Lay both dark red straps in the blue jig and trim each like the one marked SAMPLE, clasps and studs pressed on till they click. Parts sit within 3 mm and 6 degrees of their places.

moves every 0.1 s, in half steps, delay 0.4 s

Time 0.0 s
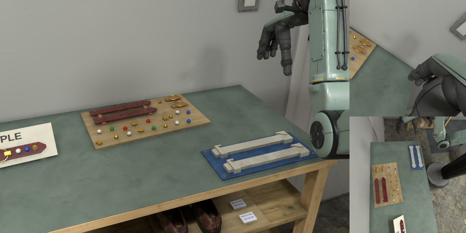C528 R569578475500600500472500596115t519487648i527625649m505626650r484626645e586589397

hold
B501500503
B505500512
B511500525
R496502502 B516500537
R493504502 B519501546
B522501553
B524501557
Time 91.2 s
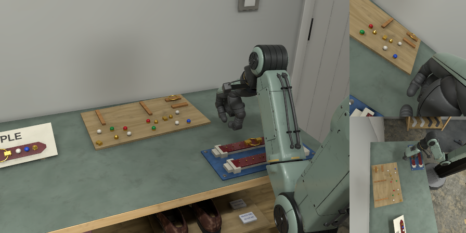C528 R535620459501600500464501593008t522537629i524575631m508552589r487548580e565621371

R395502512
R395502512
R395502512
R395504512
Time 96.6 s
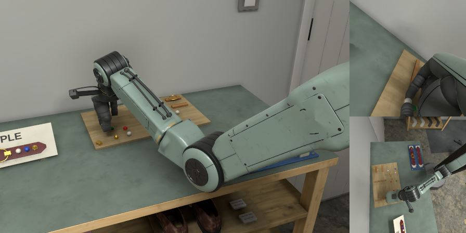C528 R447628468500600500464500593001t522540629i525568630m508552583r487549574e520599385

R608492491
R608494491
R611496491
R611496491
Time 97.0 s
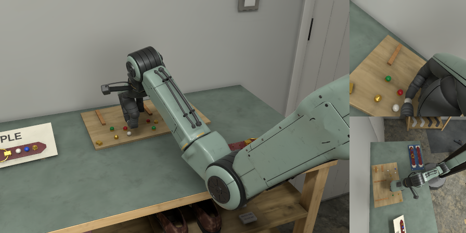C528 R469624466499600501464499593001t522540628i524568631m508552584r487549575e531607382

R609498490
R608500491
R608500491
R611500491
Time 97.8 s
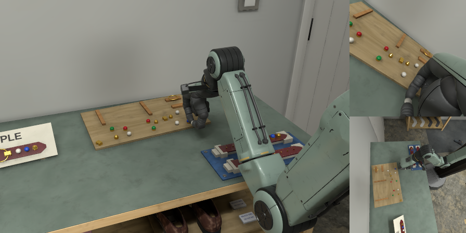C528 R516622462499600501464499593001t522540628i524568631m508552584r487549575e555619374

R606508491
R602508490
R587512491
R570512493
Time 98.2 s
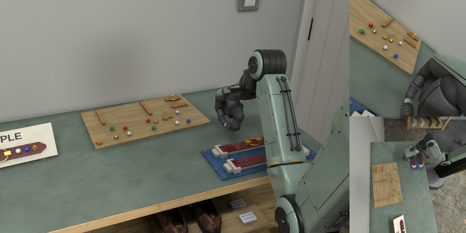C528 R540623460499600500464500593001t522540628i524568631m508552584r487549575e565621369

R550514496
R531516497
R514510499
hold
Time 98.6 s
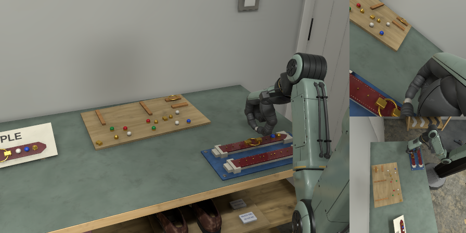C528 R561625458499600500464500593001t522540628i524568631m508552584r487549575e572623366

R500500500
R500500500
R500502500
R498508499
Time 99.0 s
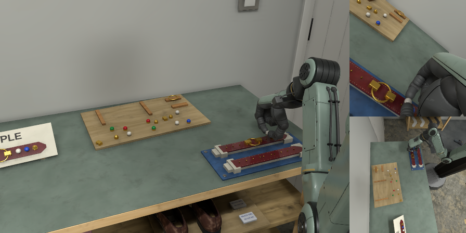C528 R567627457500600500464500593001t522540628i524568631m508552584r487549575e575623364

R495516497
R496516500
R498512499
R500506500
R500502500
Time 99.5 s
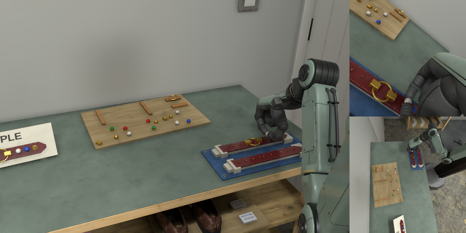C528 R567629457500600500464500593001t522540628i524568631m508552584r487549575e574623363

hold
hold
Rt500501500
Rt500499500i500499500
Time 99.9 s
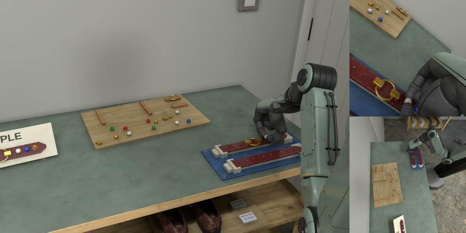C528 R567631457500600500464500593001t522540628i524568631m508552584r487549575e574624362

Ri500501500
Rt500499500
Rt500499500i500502500
Rt500498500i500502500
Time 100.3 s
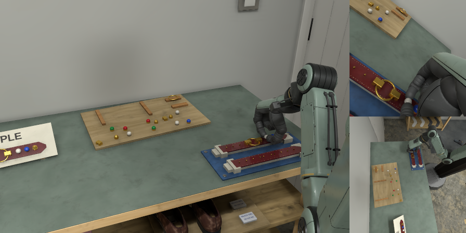C528 R567631457500600500464500593001t522540628i524568631m508552584r487549575e574624362

Rt500496500i499505500
Rt500497500i499506500m500500502r500500502
Rt500499500m500500503r500499503
Rt500501500r500499504
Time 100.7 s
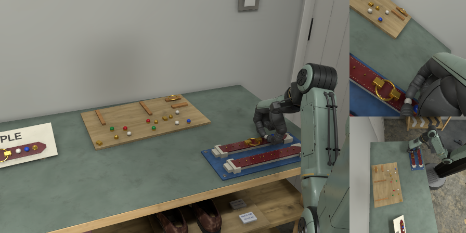C528 R567631457500600500464500593003t522539629i524570631m508552584r487549575e574624362

R500496500m500500503
R501488498r500500502
R501482494m500500502
R506482485
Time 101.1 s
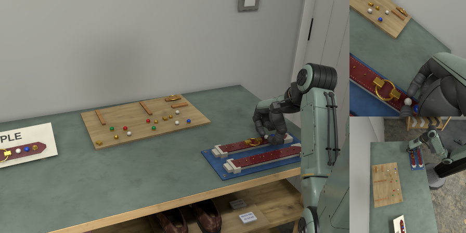C528 R567631457500600500464500593009t522536629i523576631m508552587r487549577e574624362

R509486480
R509494480
R506502485
R502508492
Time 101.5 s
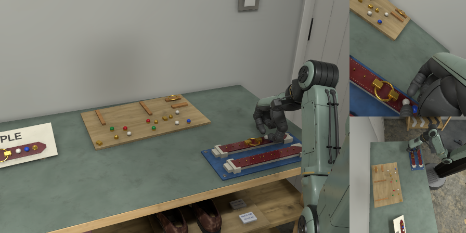C528 R567628456500600500464500593008t522537628i523576631m508552589r487548580e574624362

R501510498
R500516500
R500520500
R500524500
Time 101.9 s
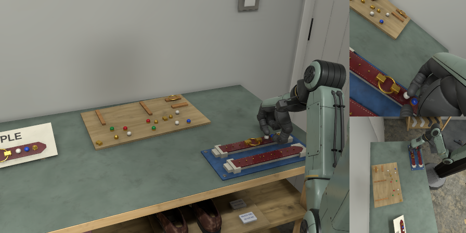C528 R569627452500600500464500593008t522537628i523576631m508552589r487548580e574624360

R501526498
hold
R500514496i499503505
R500502496
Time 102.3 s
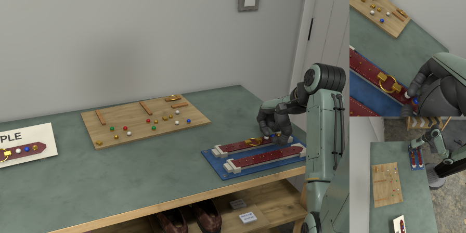C528 R568629452500600501464499593007t522537628i524574628m508552589r487548580e574624359

R501488498i499503505
R500478500i499502504
R500476500i499501501
Ri500499498
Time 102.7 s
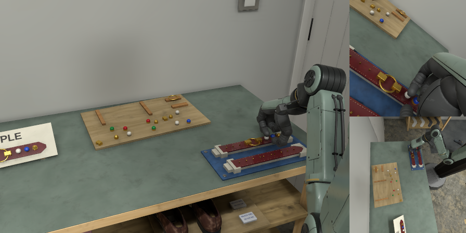C528 R569629453499600502464498593007t522537628i524575628m508552589r487548580e574625358

R500496500
hold
Ri500499499
R492494502
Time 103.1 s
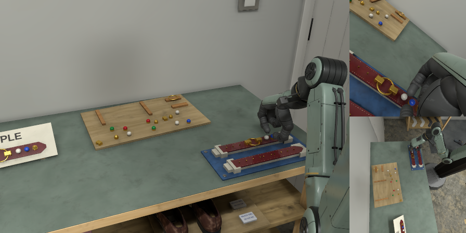C528 R569625452500600500464500593009t522537628i523577633m508552589r487548580e575624361

R480484507500504500500
R465480517500506500500
R450484525500508500500
R434488532500508500500
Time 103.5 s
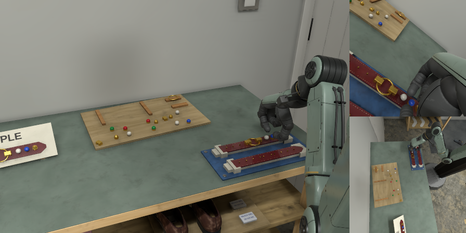C528 R569624452500600500464500593008t522537628i523576631m508552589r487548580e575624362

R422490537500508500500
R417492538502508501500
R414494539502508501500
R411498540502508501500
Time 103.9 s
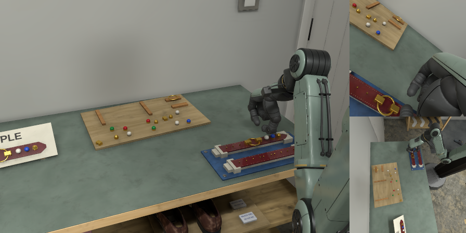C528 R561621456500600500468500595008t522537628i524576630m508552589r487548580e573623366

R413502541502508501500
R414506539502508501500
R413506541502508501500
R416510540502508501500
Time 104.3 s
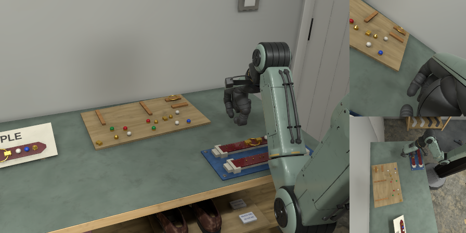C528 R541619465500600499475501597008t522537628i524576630m508552589r487548580e565620374

R419514538502508501500
R427518532502508501500
R439522528502508501500
R457524520502506501500
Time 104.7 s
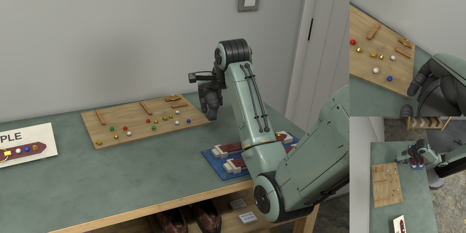C528 R522620474500600499481501598008t522537628i524576630m508552589r487548580e556616381

R474524513502504501500
R489522508502504501500
hold
R500502500
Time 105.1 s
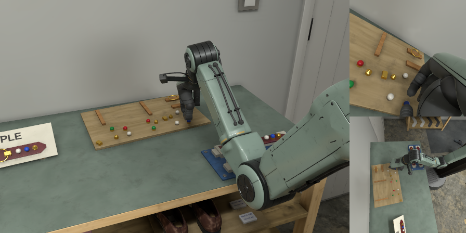C528 R506625481500600499487501599008t522537628i524576630m508552589r487548580e548612385

hold
hold
R493508501
R485516498
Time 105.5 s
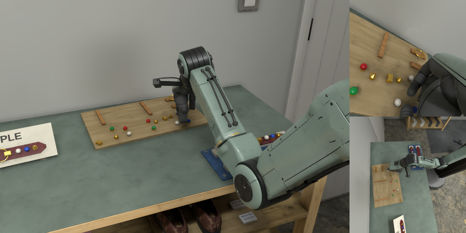C528 R504628482500600500489500599008t522537628i524576630m508552589r487548580e546611385

R487520499
R494520499
R498518499
R500512500
R500506500
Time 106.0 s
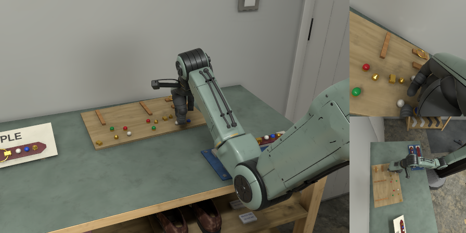C528 R503629482500600500489500599008t522537628i524576630m508552589r487548580e546611385

hold
hold
Rt500501500i500499500
Rt500504500i500496500
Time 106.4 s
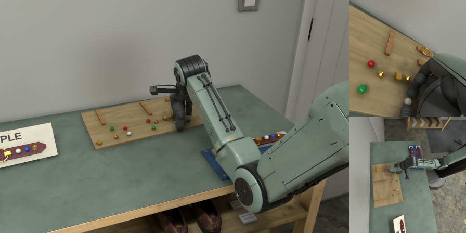C528 R501634482500600500489500599008t522537628i524576630m508552589r487548580e546612384

hold
Ri500496501
Rt500502500i500496501
Rt500502500i500496501
Rt500503500i500495500
Rt500500499i500499499
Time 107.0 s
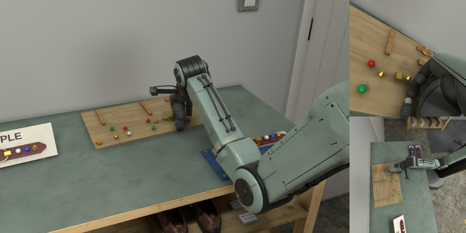C528 R501634482500600500489500599004t522540629i524573630m508552589r487548580e546612383

Rm500500497r500500497
R500502500
Rt500503500i500498500m500500496r500500496
Rm500500497r500501497
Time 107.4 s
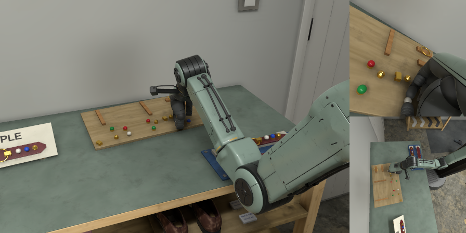C528 R502634482500600500489500599000t522541629i524569631m508552589r487548580e546612384

R500498500
R500496500t501502499m500500498
hold
R499496502
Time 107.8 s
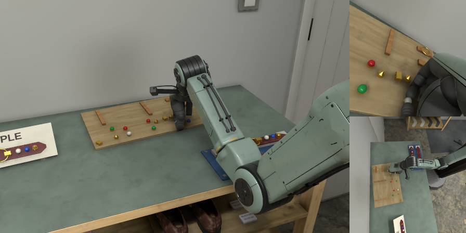C528 R502634482500600500489500599001t522541628i524569630m508552586r487548577e546612383

hold
hold
hold
R501486498
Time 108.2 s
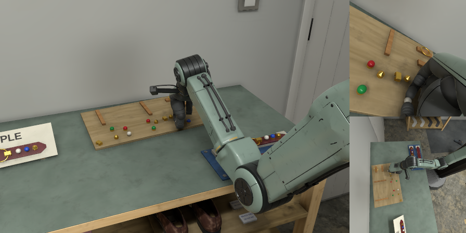C528 R502633482500600500489500599000t522542629i524569631m508552584r487549575e546612384

R506472494500498500500
R519464486500494500500
R538466473500492500500t500501500m500500501
R556472460498490499500
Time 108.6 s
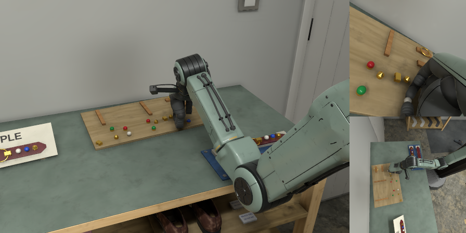C528 R501633482500600500489500599000t522542629i524569631m508552583r487549575e546612384

R568478451498490499500
R576484446498490499500r500500501
R578492443498488499500
R581496442498488499500
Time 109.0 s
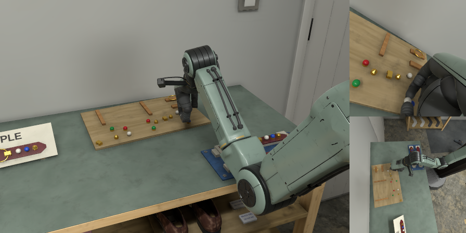C528 R507625478500600501484499599000t522542629i524569631m508552584r487549575e548613383

R581500442498490499500
R578506443498490499500
R573510447498488499500
R561514456498490499500
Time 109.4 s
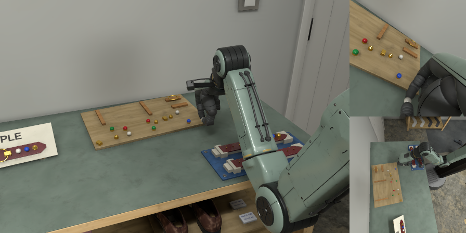C528 R524622466500600501476499597000t522541629i524569631m508552584r487549575e557618375

R549518466497492501500
R534520476498494499500
R521518487498496499500
R508512493
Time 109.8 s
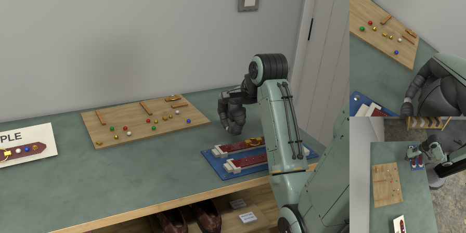C528 R540623454500600501468499595000t522541629i524569631m508552584r487549575e565623364

R501504498498498499500
R500500500
hold
hold
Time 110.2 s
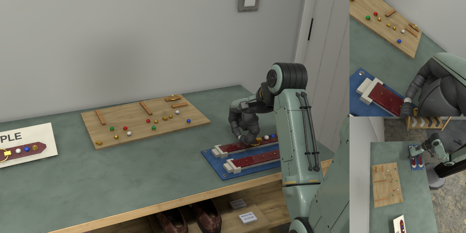C528 R547627449499600501464499593000t522541629i524569631m508552584r487549575e569625357

hold
R498510499
R497518498
R499518497
R500512500
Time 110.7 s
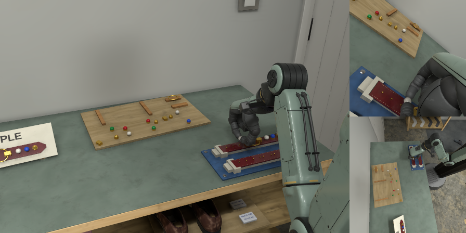C528 R547627449500600500463500593000t522541629i524569631m508552584r487549575e569625357

R500506500
hold
hold
Rt500501500i500499500
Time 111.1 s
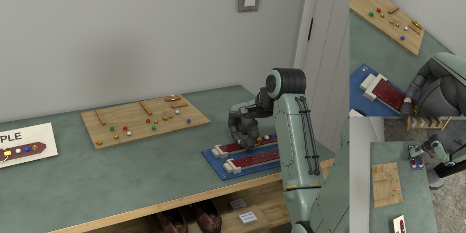C528 R547630449500600500463500593000t522541629i524569631m508552584r487549575e569625355

Rt500501500i500499500
Rt500499500i500501500
hold
Rt500498500i500502500
Rt500498500i500502500
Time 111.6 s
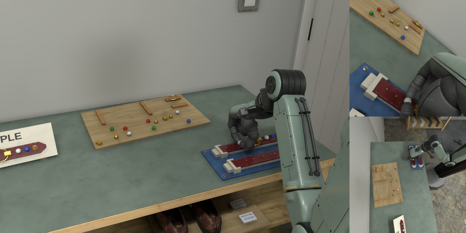C528 R546631449500600500463500593000t522541629i524569631m508552584r487549575e569625355

Rt500494500i499505500
Rt500496500i499505500m500500503r500499502
Rt500499500m500500504r500499503
Rm500500504r500499503
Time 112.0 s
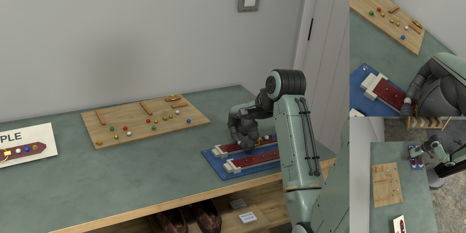C528 R546631449500600500463500593003t522540629i524570631m508552584r487549575e569625355

R500496500i500500499r500500502
R501488498m500500502
R502482492r500500501
R504482484
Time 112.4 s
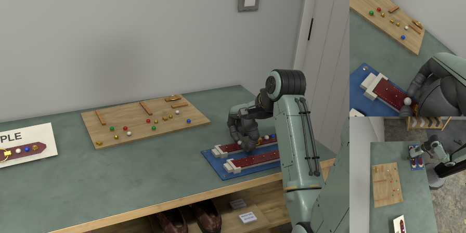C528 R546631449500600500463500593009t522536629i523576631m508552587r487548578e569625355

R506488481
R509496480
R506500485
R501506494
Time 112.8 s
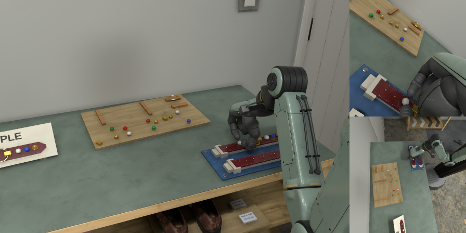C528 R547628448500600500463500593008t522537629i524575630m508552589r487548579e569625355

R501512498
R500516500
R500518500
R501524498i500501502
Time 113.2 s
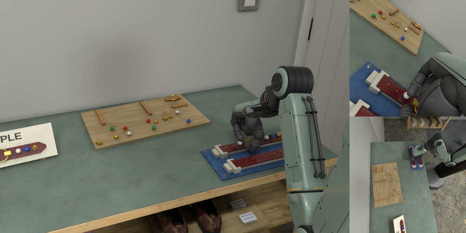C528 R548627444500600500463500593008t522537629i524575630m508552590r487548579e570626353

R501524498i499502503
Ri499503505
R502514497
R502502497i499504506
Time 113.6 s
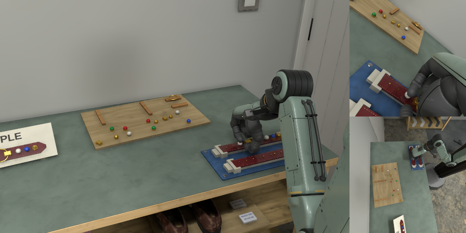C528 R548629445499600501463499593007t522537629i524574628m508552590r487548579e570626351

R501488498
R500478500i499504504
R500476500i499502501
Ri500499498
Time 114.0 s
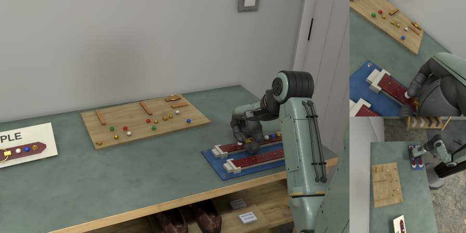C528 R548629445499600502463498593007t522537629i524574629m508552590r487548579e570626351

hold
Ri501498498
hold
R493494508
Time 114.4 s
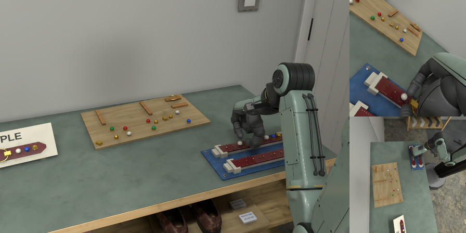C528 R548625444500600500463500593009t522537629i523578633m508552590r487548579e569625354

R481482517
R466478532
R452482549
R441486561
R431490569
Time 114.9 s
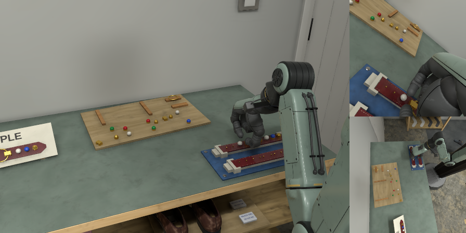C528 R548624445500600500463500593008t522537629i524576631m508552590r487548579e569625356

R424494574
R423496576
R423500576
R424504574
